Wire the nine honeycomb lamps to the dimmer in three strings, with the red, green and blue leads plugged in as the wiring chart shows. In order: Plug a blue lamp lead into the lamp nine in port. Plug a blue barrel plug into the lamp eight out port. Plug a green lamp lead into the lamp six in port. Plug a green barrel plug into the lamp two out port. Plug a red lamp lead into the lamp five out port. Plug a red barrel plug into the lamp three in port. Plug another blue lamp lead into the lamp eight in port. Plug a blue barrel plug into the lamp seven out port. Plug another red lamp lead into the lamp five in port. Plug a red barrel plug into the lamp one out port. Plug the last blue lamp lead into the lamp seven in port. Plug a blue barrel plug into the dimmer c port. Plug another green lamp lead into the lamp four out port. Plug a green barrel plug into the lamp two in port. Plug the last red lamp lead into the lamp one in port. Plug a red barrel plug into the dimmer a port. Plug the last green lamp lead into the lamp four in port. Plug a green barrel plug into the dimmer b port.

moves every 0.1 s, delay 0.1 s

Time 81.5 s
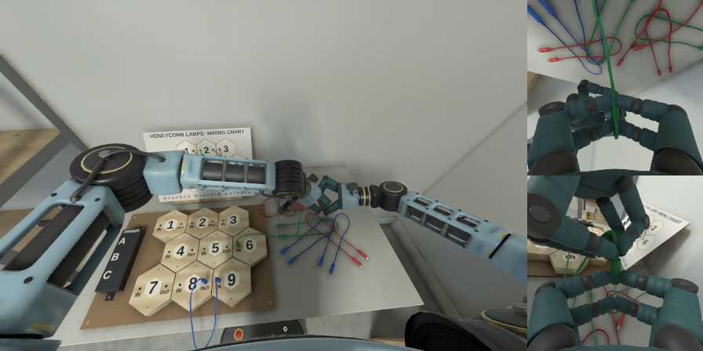C549 R539622334406528521512470594005t519490608i519511608m481504607r481494607e617577257 L537616330548580536443497582000t519505609i519493609m481491609r481508609e436557297 E495548

R499499499500499500500t500505496i500492494m500492494r500508494
R499499499498495499500t500502499i500498499m500498499r500502499
R499500499497492498500t500499500i500501500m500501500r500499500
R500500499497493498500t500497500i500503500m500503500r500497500
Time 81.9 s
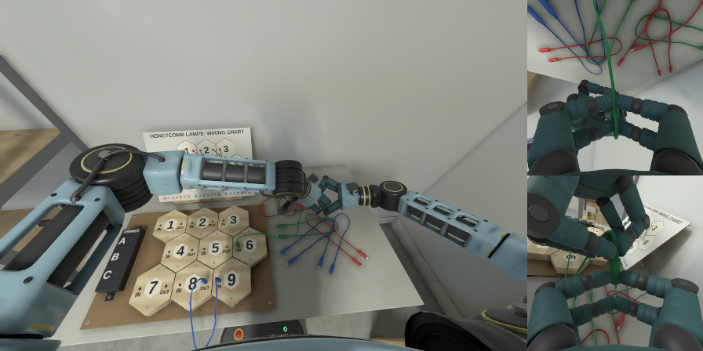C549 R539622334406529518509470595006t519489608i519512609m481505608r481493608e617578258 L537616330548580536443497582000t519505609i519493609m481491609r481508609e436557297 E495548

Rt500495499i500505499m500506499r500494499
R499499498t500489500i500510500m500513500r500489500
Rt500493501i500507501r500490501
R499499498i500503501m500508501r500493501
